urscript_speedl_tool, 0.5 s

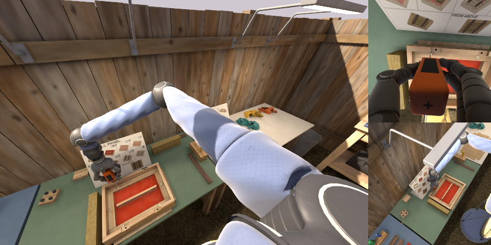R -467 751 418, 0 100 0, 87 0 48, 35, tips 0 -29 176, 15 29 177, -15 29 177. Base. Camera 932, 0 60 80, 100 0 0

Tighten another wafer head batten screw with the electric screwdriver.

speedl(in_tool([-0.001, 0.000, 0.004, 0.00, 0.00, 0.00]), a=5)
rq_move(220)
set_thumb([0.000, 0.000, 0.000])
set_index([0.000, 0.000, 0.000])
set_middle([0.000, 0.000, 0.000])
set_base([0.000, 0.000, 0.000])
